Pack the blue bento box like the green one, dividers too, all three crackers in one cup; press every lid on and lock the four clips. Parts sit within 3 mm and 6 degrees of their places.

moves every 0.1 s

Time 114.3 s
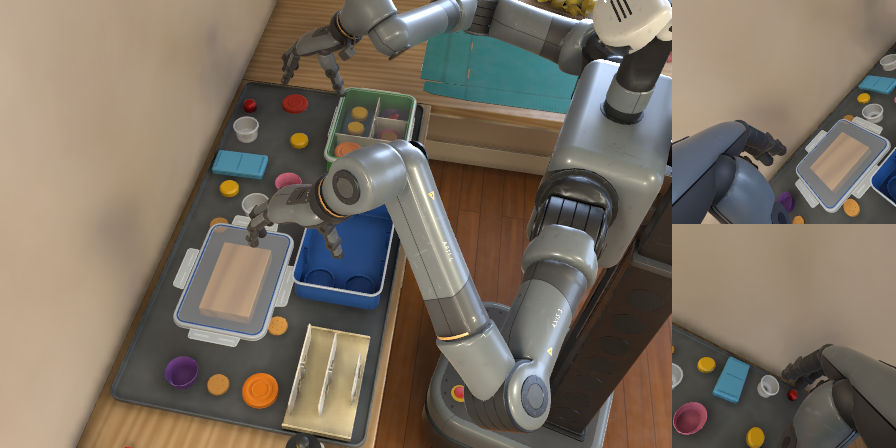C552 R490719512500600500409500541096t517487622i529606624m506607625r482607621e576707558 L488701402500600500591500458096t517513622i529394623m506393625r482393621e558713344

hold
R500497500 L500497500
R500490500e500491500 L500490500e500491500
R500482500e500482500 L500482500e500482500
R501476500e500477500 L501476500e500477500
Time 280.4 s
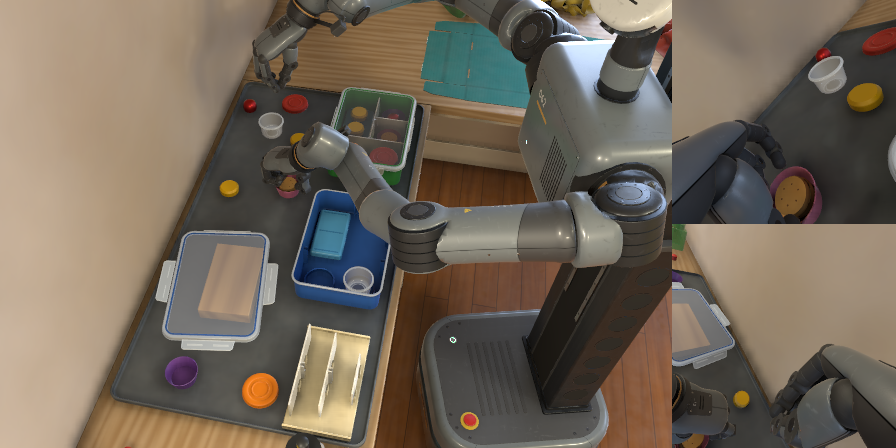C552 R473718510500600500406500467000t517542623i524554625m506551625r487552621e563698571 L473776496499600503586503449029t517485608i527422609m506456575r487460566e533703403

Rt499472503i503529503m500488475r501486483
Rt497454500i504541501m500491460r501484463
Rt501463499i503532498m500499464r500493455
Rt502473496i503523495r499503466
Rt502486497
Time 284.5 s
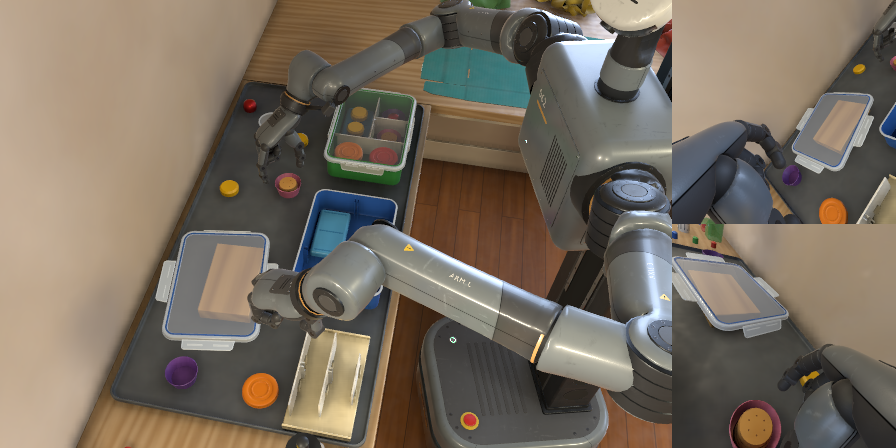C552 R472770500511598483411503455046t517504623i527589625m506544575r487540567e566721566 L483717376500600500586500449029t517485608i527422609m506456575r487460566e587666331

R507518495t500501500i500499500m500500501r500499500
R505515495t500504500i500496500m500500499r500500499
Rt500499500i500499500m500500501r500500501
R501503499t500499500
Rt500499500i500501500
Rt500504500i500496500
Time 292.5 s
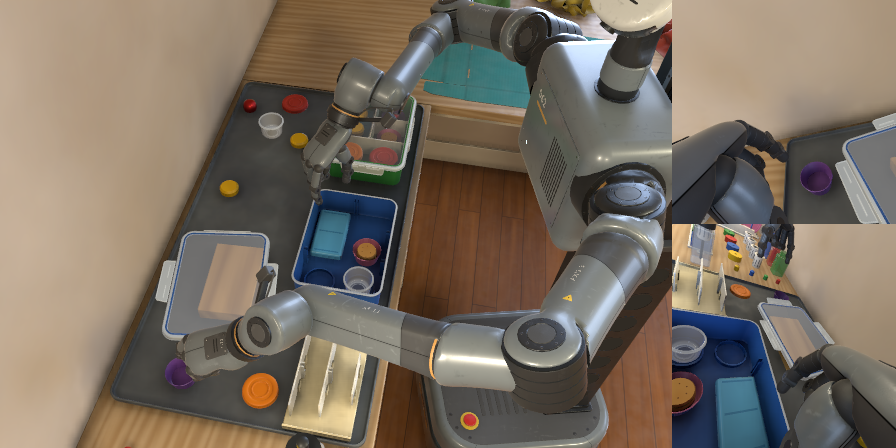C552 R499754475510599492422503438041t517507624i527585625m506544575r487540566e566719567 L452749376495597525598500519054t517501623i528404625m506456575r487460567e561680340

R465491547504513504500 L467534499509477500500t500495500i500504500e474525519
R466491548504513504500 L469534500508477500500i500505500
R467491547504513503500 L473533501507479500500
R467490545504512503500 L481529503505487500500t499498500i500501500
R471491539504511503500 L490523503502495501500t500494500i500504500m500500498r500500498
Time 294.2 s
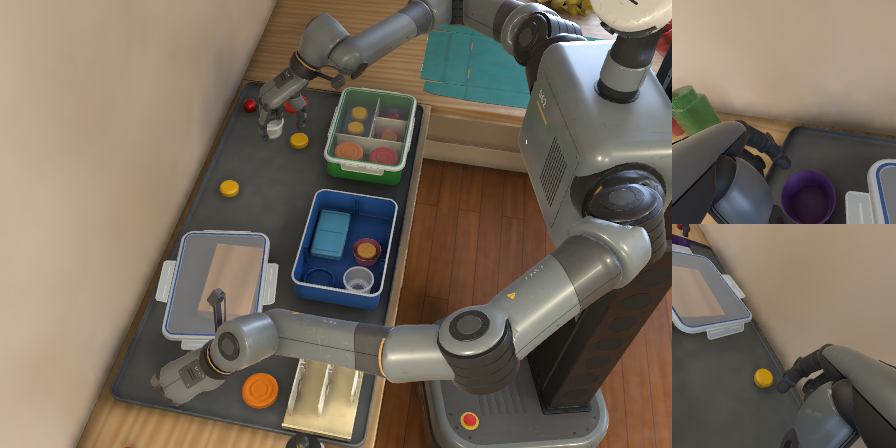C552 R473748510500600500406500467041t517507624i527585625m506544575r487540566e568710571 L435774379485593534585495552040t517493623i527415625m506456573r487460565e547699354

L498512505t500501500i500499500m500500501r500500502
L500506502t500501500
Lm500500501r500500501
hold
L500499500t500496500i500504500
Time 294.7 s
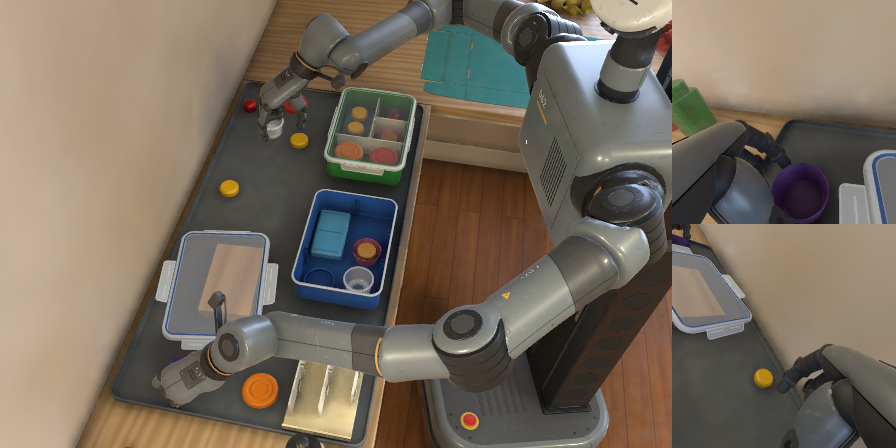C552 R473748510500600500406500467041t517507624i527585625m506544575r487540566e568710571 L435777380485593534585495552041t517493623i527414625m506456575r487460567e546701356

hold
Lt500496500i500505500
Lt500497500i500505500
Lt500497500i500505500
Li500505500
Lt500501500i500501500
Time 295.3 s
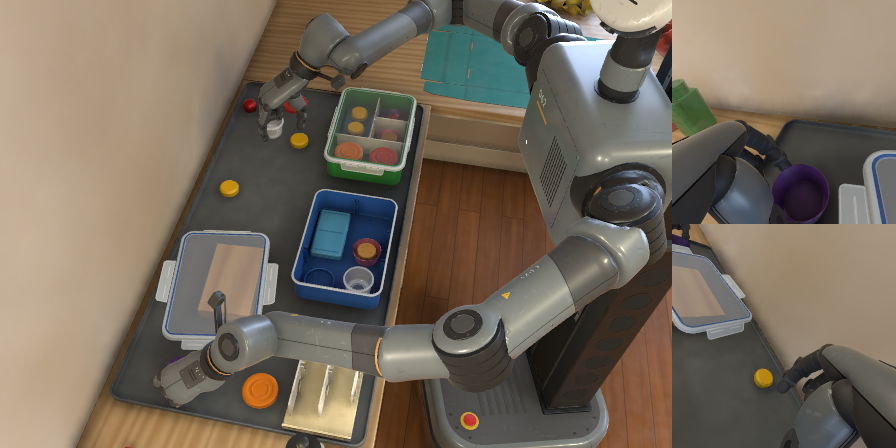C552 R473748510500600500406500467041t517507624i527585625m506544575r487540566e568710571 L434777380485593534585495552032t517488623i526422625m506456575r487460567e546701356

Lt500497500i500504499m500500499r500500499
Lt501495500i500504499m500500497r500500497
Lt501493500i500505500
Lm500500497r500500497
Li499505500m500500497r500500497
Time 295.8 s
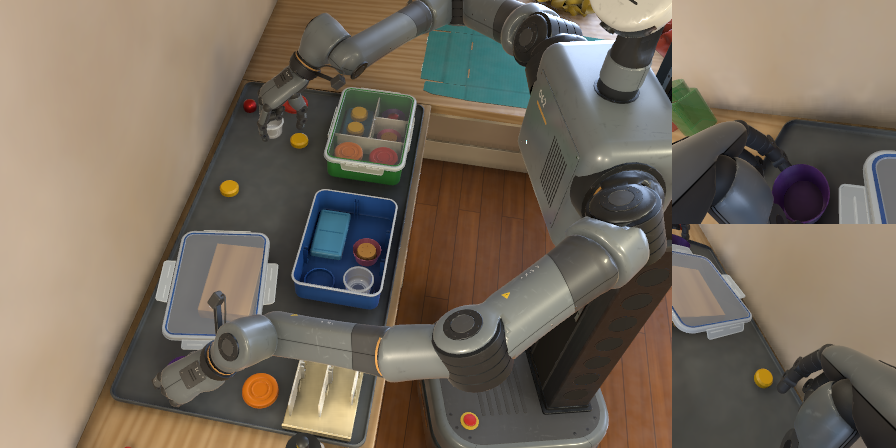C552 R473748510500600500406500467041t517507624i527585625m506544575r487540566e568710571 L434777380485593534585495552031t517487624i526423625m506456572r487460564e546701356

Lt500495500i499506499m500500497r500500497
Lm500500497
Lr500499498
L501494498
L502485494e504487493
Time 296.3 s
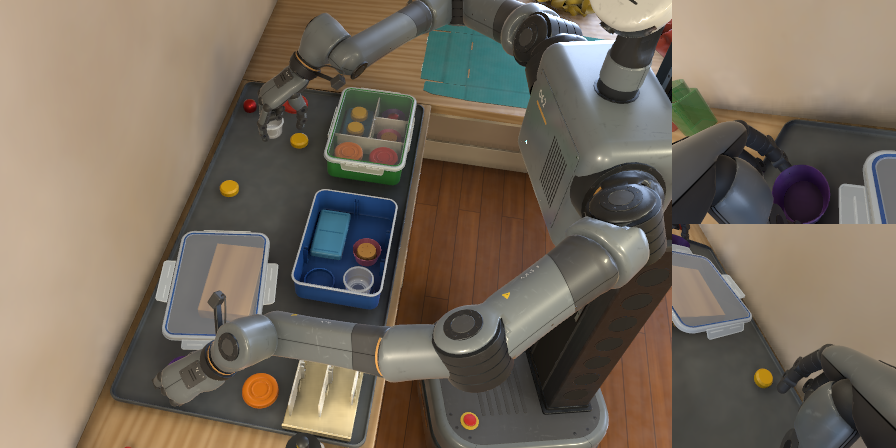C552 R472748510500600500406500467041t517507624i527585625m506544575r487540566e568710571 L435776380485593534585495552031t516488624i526424625m506456568r487459560e546701355

L505474495e505481489
L508468500e508479487
L513464508500501500500
L518462518500503500500
L526470528500508499500
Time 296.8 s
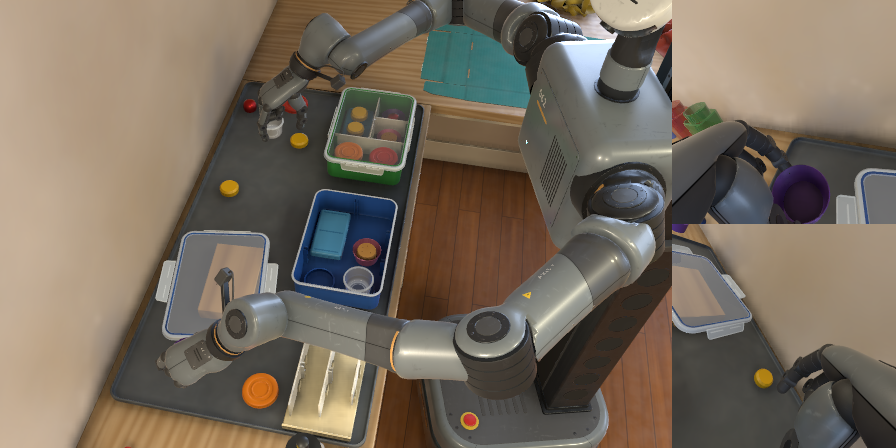C552 R473748510500600500406500467041t517507624i527585625m506544575r487540566e568710571 L440759382485593534586496551031t516488624i526424625m506456568r487459560e551690348

L533484536500516499500
L538494542500521499500e515488487
Re500496501 L540499544501522500500e512490492
L541500546501523500500
L542501547500523499500
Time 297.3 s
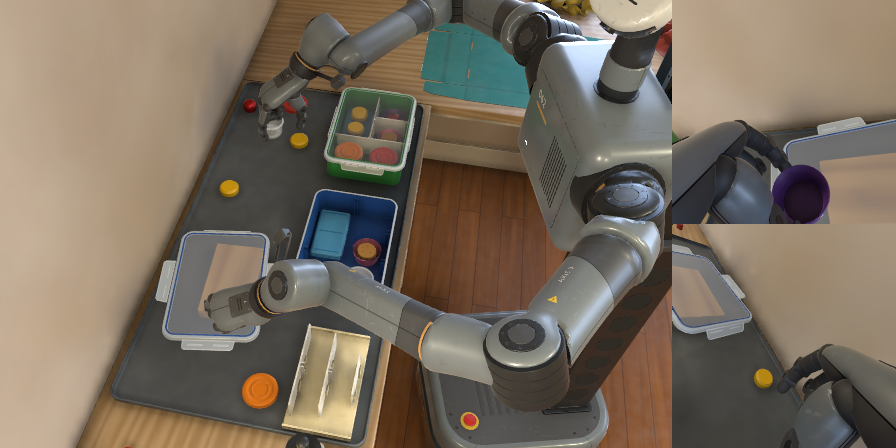C552 R472748510500600500406500467041t517507624i527585625m506544575r487540566e568709572 L460755404497593537598496518031t516488624i526424625m506456568r487459560e558684342

L543501547500523499500
L542500547500523499500
L541500547501523499500
L541501546501523499500e494493506
L541501546500523500500
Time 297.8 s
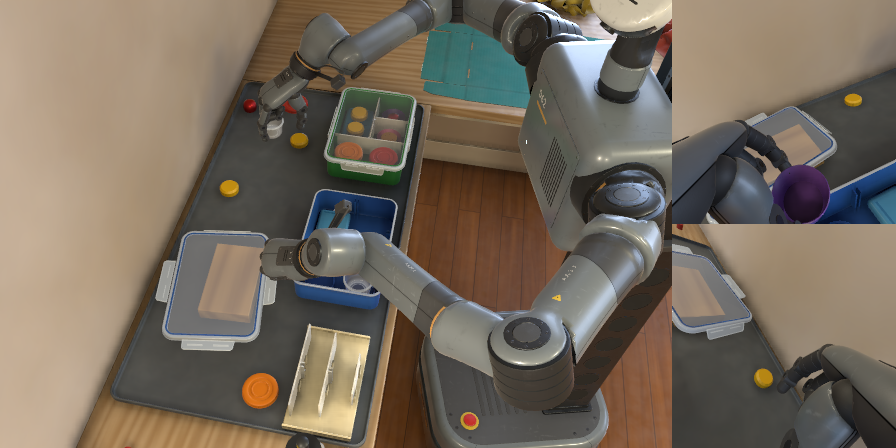C552 R473748510500600500406500467041t517507624i527585625m506544575r487540566e568709572 L483755429514593535597495476031t516488624i526424625m506456568r487459560e558682342

L541500546500522500500
L542499547500522499500
L542499546500523499500
L540500544501522500500e482496519
L537500542501520500500
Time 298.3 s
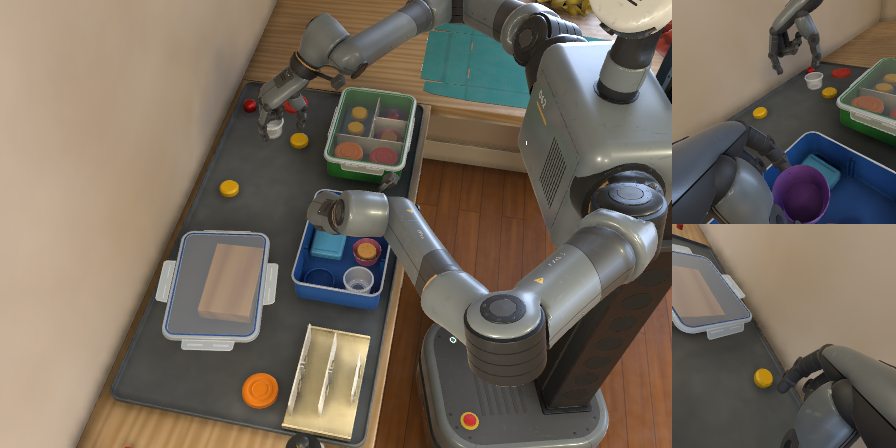C552 R473748510500600500406500467041t517507624i527585625m506544575r487540566e568709572 L506755454527593526579495439031t516488624i526424625m506456568r487459560e551680349

L531502535500516500500t502494499m500500499
L524507526500511499500
L515513517500506500500
L508519508
L503517502501501500500
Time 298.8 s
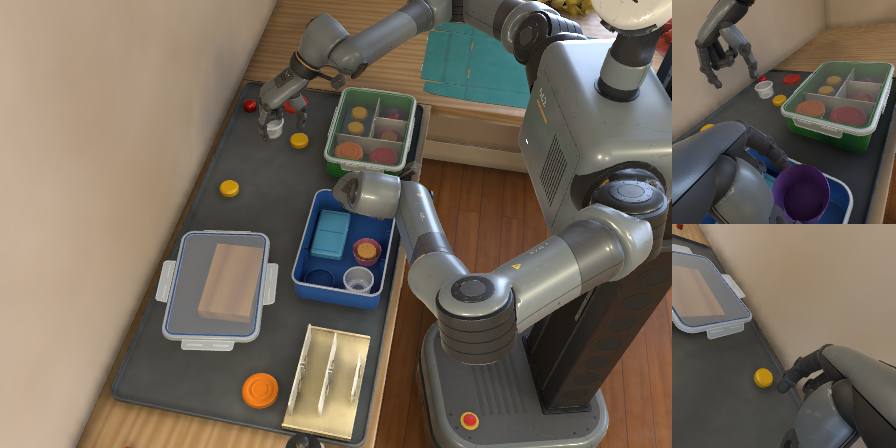C552 R473748510500600500406500467041t517507624i527585625m506544575r487540566e568709572 L518760466531593521566495425031t517487623i526423625m506456567r487459560e544685356

L500508500
hold
hold
hold
L499509502496499500500
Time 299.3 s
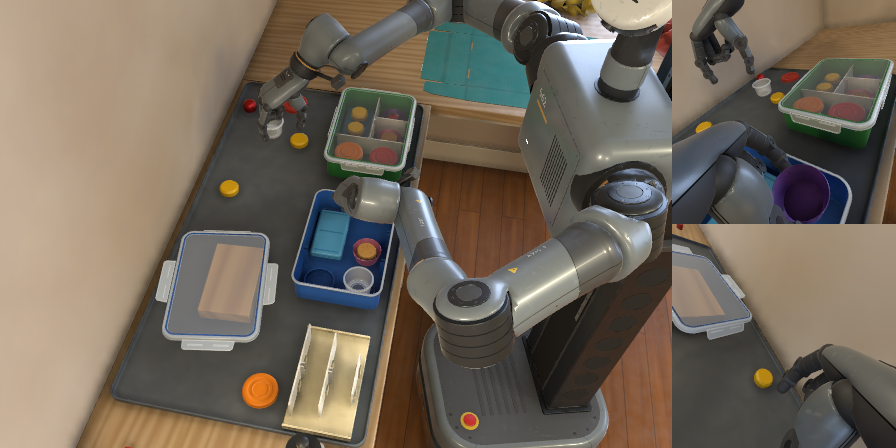C552 R473748510500600500406500467041t517507624i527585625m506544575r487540566e568709572 L518762466531593521566495425031t517487623i526423625m506456567r487459560e544686357

L498519504493499500500
L499525503495500500500
L499526501
L500522500
L501515499t500496500i500504500e499510503
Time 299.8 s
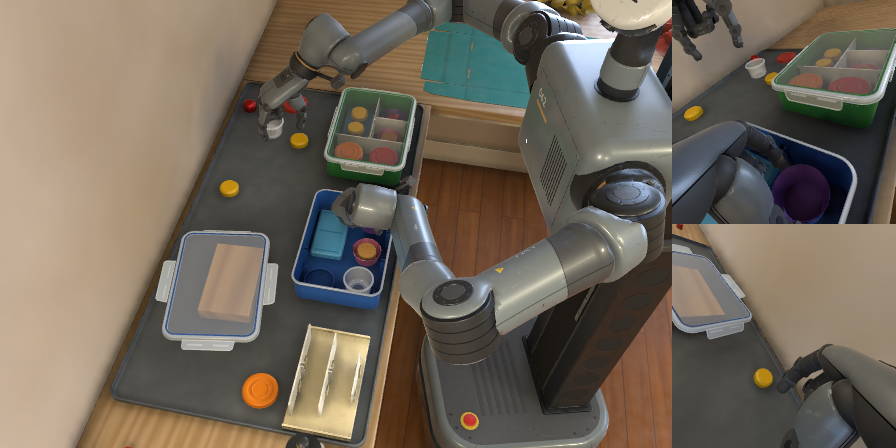C552 R472748510500600500406500467041t517507624i527585625m506544575r487540566e568709572 L517774467531594515566490426031t517487623i526423625m506456567r487459560e542693361

L501508500t500499500i500501500e499504502
L500503500t500501500i500499500
Lt500501500i500499500
Lt500502500i500498500
Lt500503500i500498500
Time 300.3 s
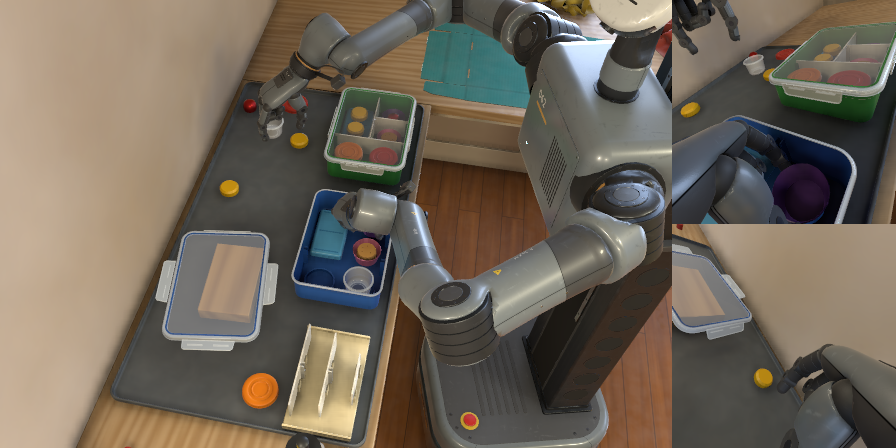C552 R473748510500600500406500467041t517507624i527585625m506544575r487540566e568709572 L517776467531594515566490426033t517489623i526422625m506456567r487459560e541694361

Li500497500
Lt500501500i500496500m500500504r500501503
Lm500500505r500501504
Lt500499500
Li500498500
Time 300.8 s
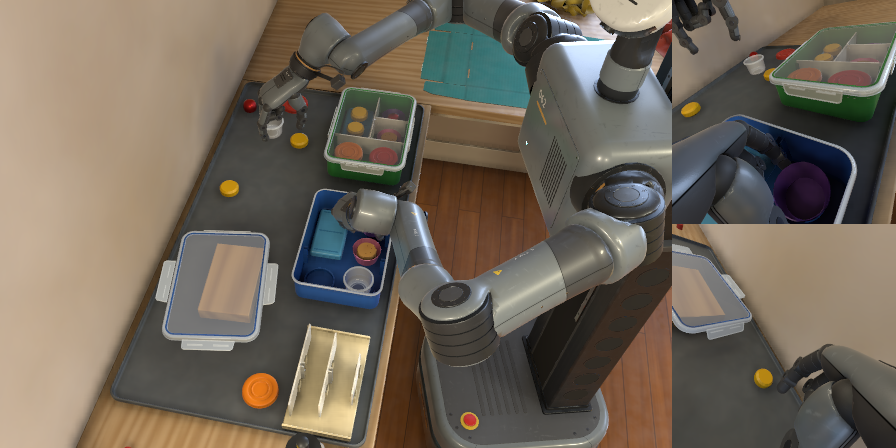C552 R473748510500600500406500467041t517507624i527585625m506544575r487540566e568709572 L517776467531594515566490426037t517491623i527417625m506456572r487460564e541694361

hold
hold
R492504496501501501500 L496491498
R483509492503501502500t500503500i500497500m500500498r500500498 L492481495
R472516488505502503500t500499500i500501500m500500501r500501500 L492472494i500501500m500500501r500500501
R464520484507503503500t500503500i500498500m500500499r500500499 L493468492m500500502r500500502
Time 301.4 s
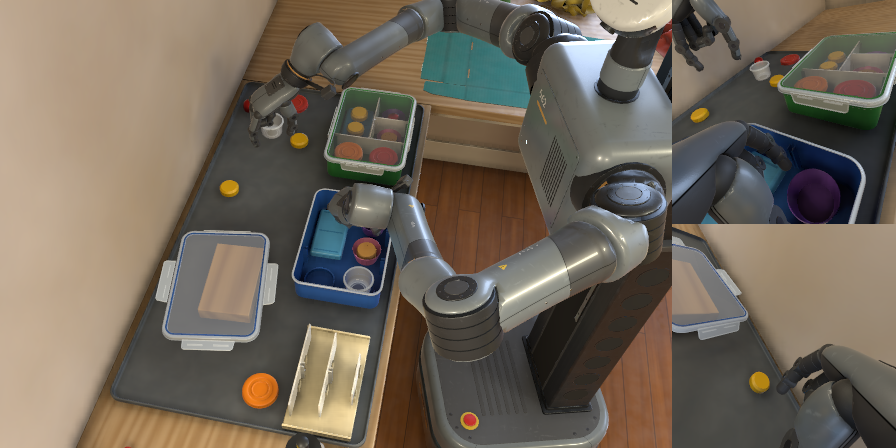C552 R466752508498600504405499468039t517508624i527584625m506544574r487540565e562714567 L515769466531594516566491426037t517490623i527417625m506456572r487460564e542688360

R458523480508503504500t500501500m500500501r500500501 L492470482499500501500m500500502r500500502
R456525479508503505500t500503500i500497500 L490473471498500503500m500500502r500500502e515472482
R461525481507503505500t500503500i500497500 L487475460498500504500e521471478
R468524485506502504500m500500499 L484474452497500505500e527475474
R481523491504501503500t500499500m500501500 L483473448497500505500e531479473
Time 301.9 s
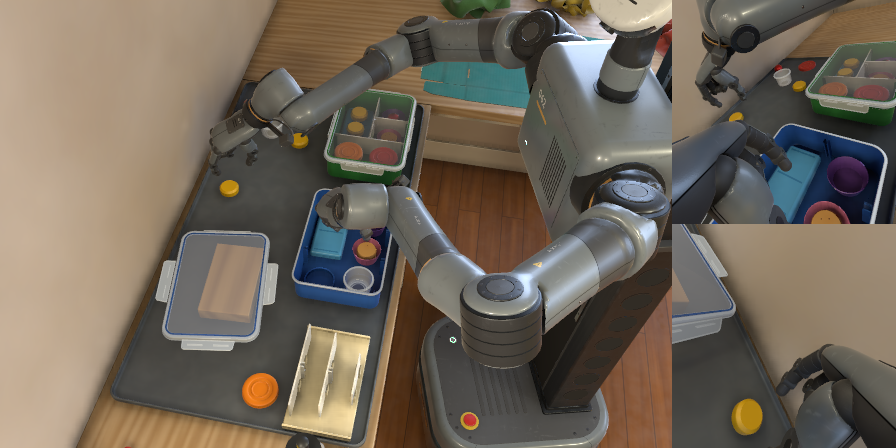C552 R444765498493598518404498473035t517511624i527581625m506544575r487540566e545722548 L508754448525596513567493426037t517490623i527418625m506456574r487460566e552674350

R492520496t500501500i500498500m500501500 L483474449497500505500e531483476
R498512500t500504500i499495499m500500498r500500498 L482474449497499505500e531486479
R500505501t501500500i500499500m500499500r500500501 L483474448496499505500
Rt500500499i500502500r500500501 L482473447496500505500
Rt500499500 L482474448497500504500
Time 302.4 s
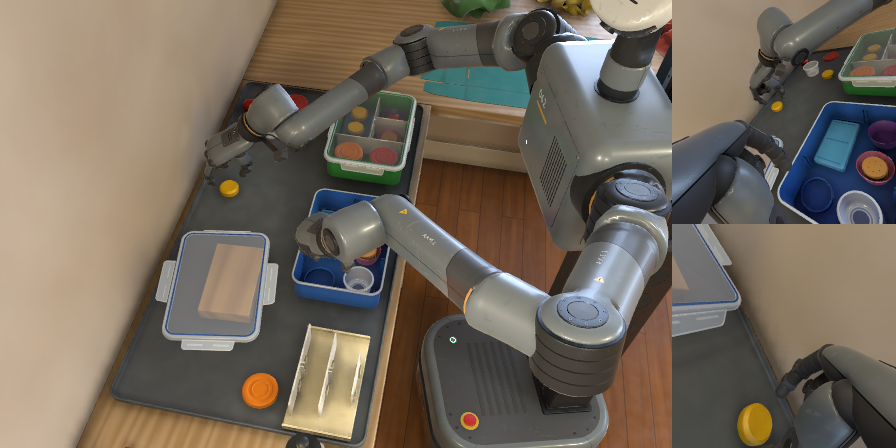C552 R442770497491598519404496473033t517512624i526579625m506543574r487540567e545724546 L498740420515599508569496427037t517490623i527418625m506456574r487460567e569667338

L482474448497500504500
L482474447497500505500
L482473448497499505500
L483474449497499505500e516494496
L484476452497500505500
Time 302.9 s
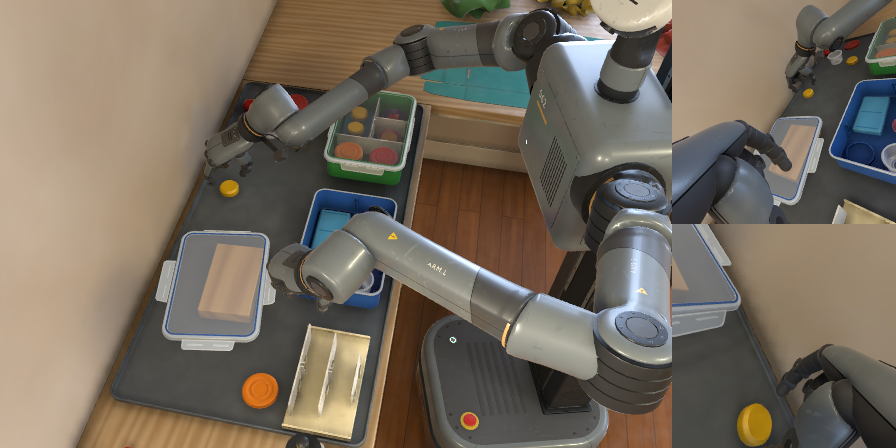C552 R442770497491598519404496473034t517512624i527581625m506543574r487540567e545724546 L488726392506600504570499428037t517490623i527418625m506456574r487460567e580665333

L485478456497500504500
L489483467497499503500
L492488477498499502500
L496494488499500501500
hold
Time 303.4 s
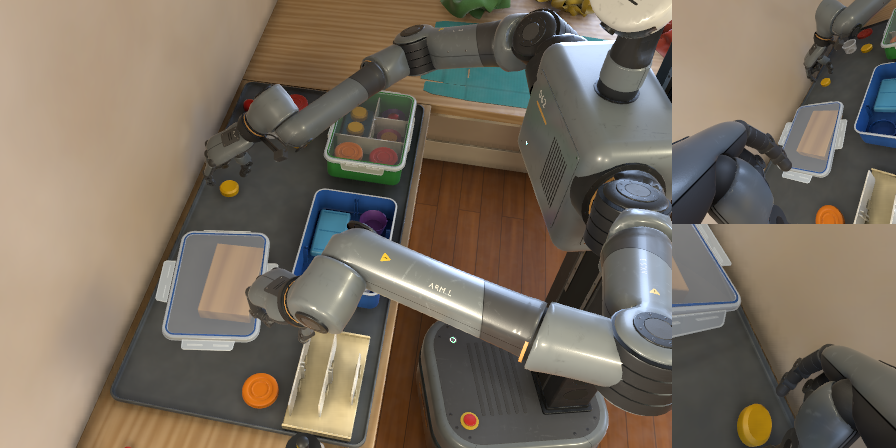C552 R442770497491598519404496473034t517512624i527581625m506543574r487540567e545724546 L483718376500600500570500428037t517490623i527418625m506456574r487460567e583665332

hold
hold
R500508500t500503500i500498500
R499516500t500505500i500495500m500500498r500500498
R499519500t500501500i500499500m500501500r500500499
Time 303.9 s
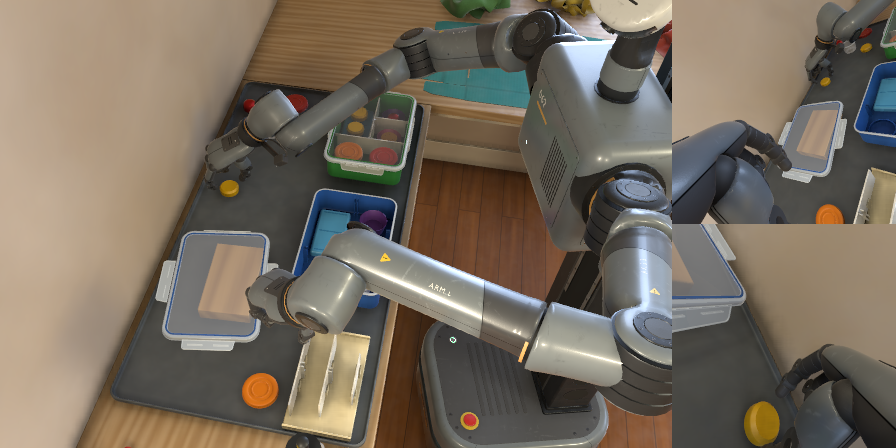C552 R442774497491598519404496473029t517515624i526578625m506543573r487540566e545725545 L483718376500600500570500428037t517490623i527418625m506456574r487460567e583665332

R500516500t500505499i500495499m500500499r500500499
R500509500t500499500i500501500m500500502r500500501
R500503500t500499500i500501500m500500501
R500500500i500502500
Rt500503500i500497500
Rt500505500i500495500
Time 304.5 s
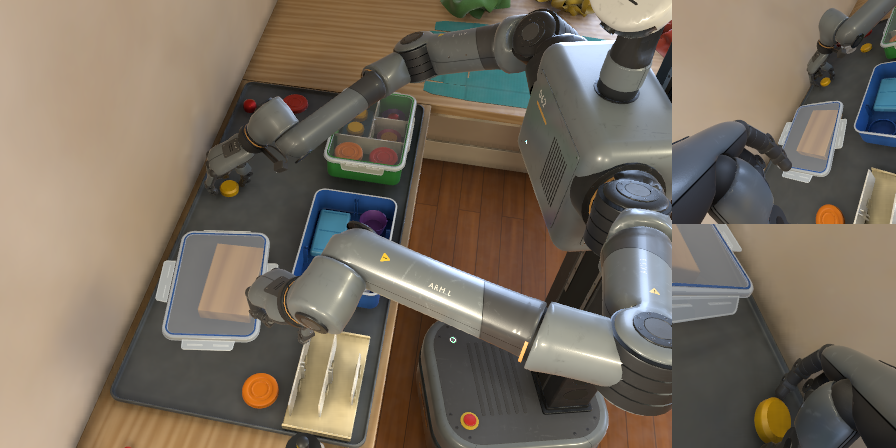C552 R442778497491598519404496473029t517515624i526577625m506544575r487540567e545727544 L483718376500600500570500428037t517490623i527418625m506456574r487460567e583665332

Rt500505500
Rt500504500i500495500
Rt500501500i500498500
Rt500504499i499495499m500500498r500500498
Rm500500497r500500497
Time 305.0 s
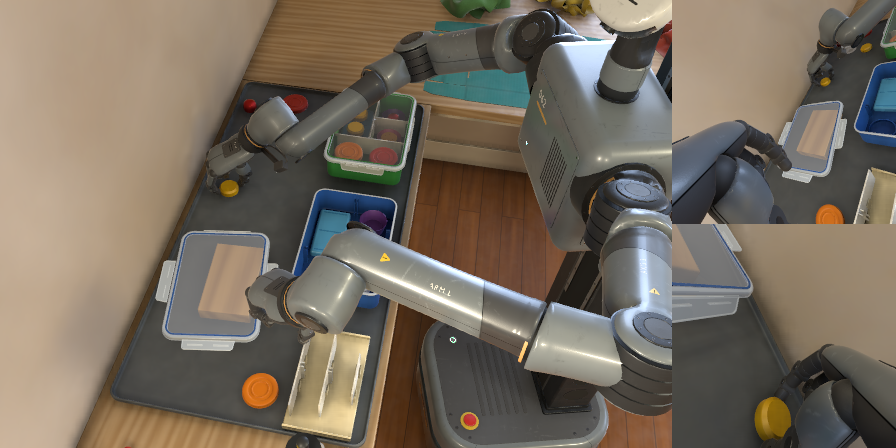C552 R442778497491598519404496473023t517519623i526573625m506544574r487540566e545727544 L483718376500600500570500428037t517490623i527418625m506456574r487460567e583665332

Rt501506499i500494499m500500497
Rm500500497r500500497
Rm500500497r500500497
Rm500500497
R501498500
R501488500m500500498r500501498
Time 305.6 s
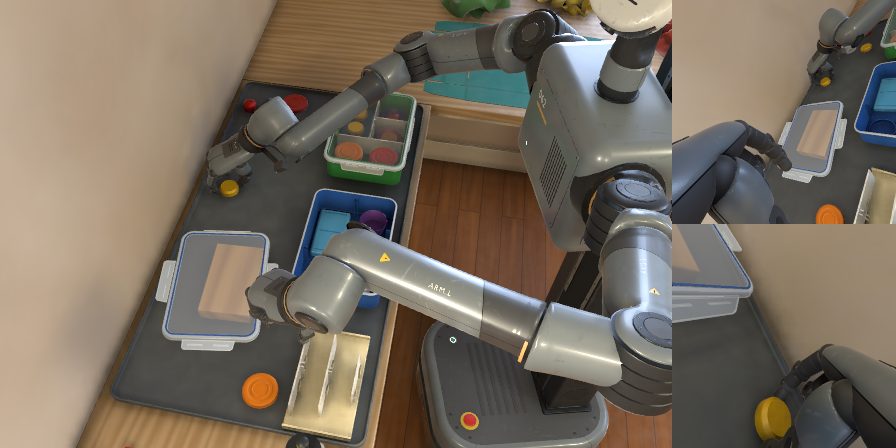C552 R442778497491598519404496473023t517519623i526573625m506544569r487540561e545727544 L483718376500600500570500428037t517490623i527418625m506456574r487460567e583665332

R501478499
R507474494500499499500
R517474488500497499500
R529472480500494500500
R539470473500492500500e508492515
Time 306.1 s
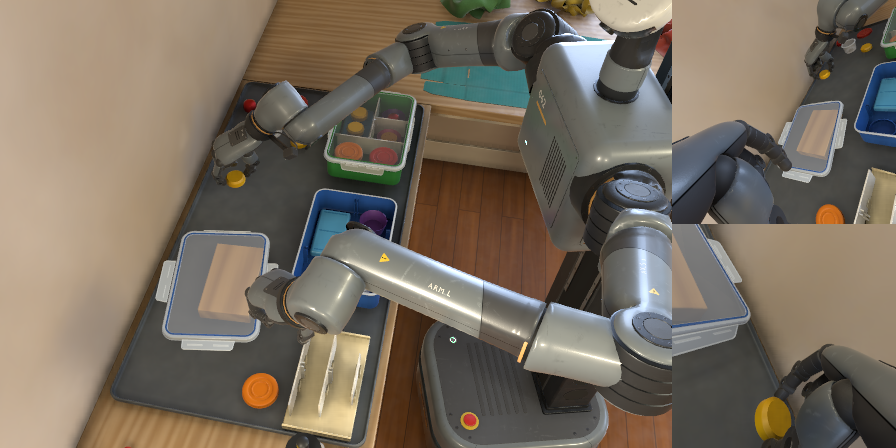C552 R449765492490598518405496468023t517519623i526573625m506544567r487541559e547724548 L483718376500600500570500428037t517490623i527418625m506456574r487460567e583665332

R545474468500491500500e507493513
R550480464500491499500
R552491463500491499500
R553497461500491499500
R554500461500491499500
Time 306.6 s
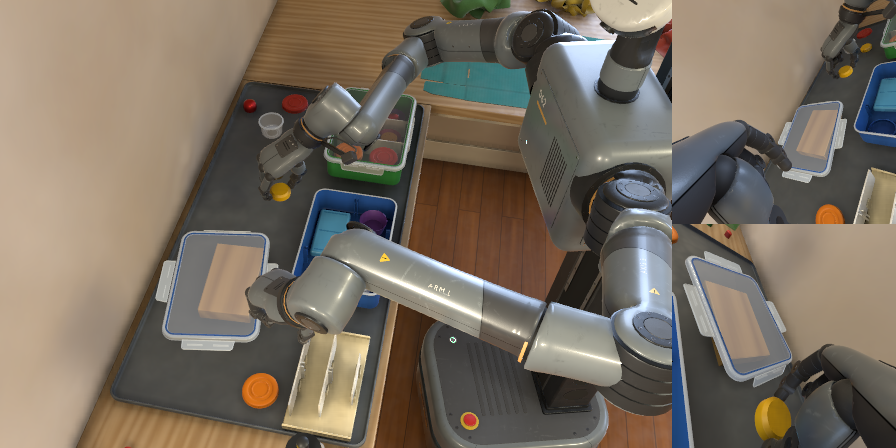C552 R475756473487598517412496453023t517519623i526573625m506544567r487541559e551724553 L483718376500600500570500428037t517490623i527418625m506456574r487460567e583665332

R551500463500491499500
R544502468500492499500
R535505475500494499500
R521511485500496499500
R509516493
